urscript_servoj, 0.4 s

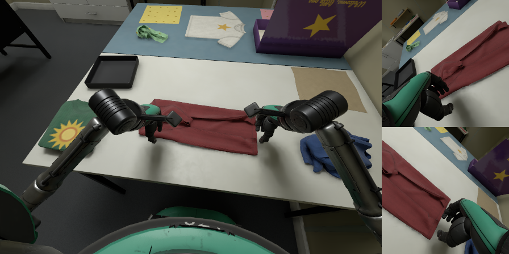R joints 10 33 -19 134 19 -97 36, 393 -174 863, -14 0 -99, 99 -1 -14, 29, tips 15 25 124, 21 69 125, 4 69 125, -13 69 122, -27 71 109. L joints 8 35 -25 141 16 -99 42, 357 148 868, -13 0 -99, -99 1 13, 29, tips 15 -25 124, 21 -69 126, 4 -69 125, -12 -69 122, -28 -71 109. Torso joints 257. Base. Head 6 51. Camera 121 8 1296, 53 7 -84, 11 -99 -1
servoj([0.1715, 0.5761, -0.3377, 2.3462, 0.3241, -1.7002, 0.6312]) # right
rq_move(177) # right
set_thumb([0.015, 0.025, 0.124]) # right
set_index([0.021, 0.069, 0.125]) # right
set_middle([0.004, 0.069, 0.125]) # right
set_ring([-0.013, 0.069, 0.122]) # right
set_little([-0.027, 0.071, 0.109]) # right
servoj([0.1413, 0.6163, -0.4377, 2.4640, 0.2748, -1.7295, 0.7382]) # left
rq_move(177) # left
set_thumb([0.015, -0.025, 0.124]) # left
set_index([0.021, -0.069, 0.126]) # left
set_middle([0.004, -0.069, 0.125]) # left
set_ring([-0.012, -0.069, 0.122]) # left
set_little([-0.028, -0.071, 0.109]) # left
set_torso([0.257])
set_base([0.000, 0.000, 0.0000])
set_head([0.1100, 0.8919])

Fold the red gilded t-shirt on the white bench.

servoj([0.2538, 0.5260, -0.3991, 2.2716, 0.2839, -1.6902, 0.6333]) # right
rq_move(213) # right
set_thumb([0.015, 0.032, 0.124]) # right
set_index([0.021, 0.062, 0.125]) # right
set_middle([0.004, 0.061, 0.125]) # right
set_ring([-0.013, 0.059, 0.122]) # right
set_little([-0.028, 0.063, 0.109]) # right
servoj([0.2336, 0.5739, -0.4511, 2.3604, 0.2875, -1.7163, 0.7034]) # left
rq_move(220) # left
set_thumb([0.015, -0.032, 0.124]) # left
set_index([0.021, -0.057, 0.125]) # left
set_middle([0.004, -0.060, 0.125]) # left
set_ring([-0.012, -0.061, 0.122]) # left
set_little([-0.027, -0.062, 0.109]) # left
set_base([0.000, 0.000, 0.0001])
